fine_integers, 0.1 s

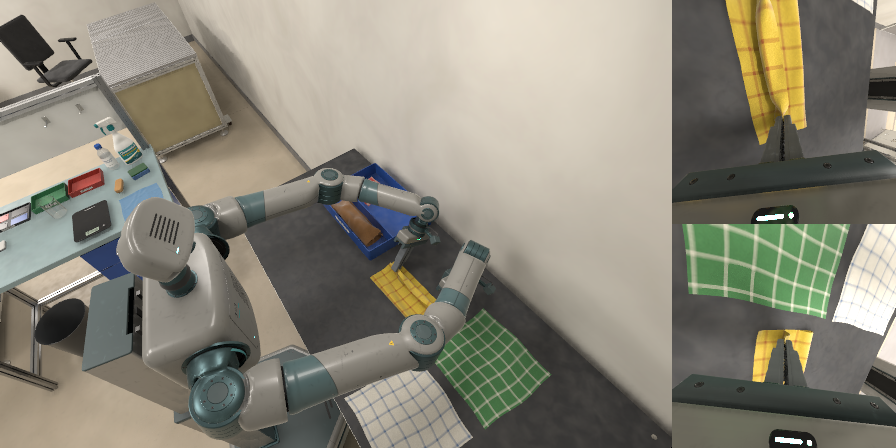R 677 -98 49, -38 -9 -92, -89 -23 39, 3. L 626 114 49, -51 -13 -85, -83 -21 52, 3. Base. Camera 320 -497 1150, 12 63 -77, 93 -35 -13
67715,-9757,4899,22152,-17248,-3554,289,62600,11386,4910,21065,-16375,-4608,313,0,0,0

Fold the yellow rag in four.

68527,-9528,3361,22152,-17238,-3496,522,63368,11572,3373,21018,-16307,-4769,0,1,-10,-7
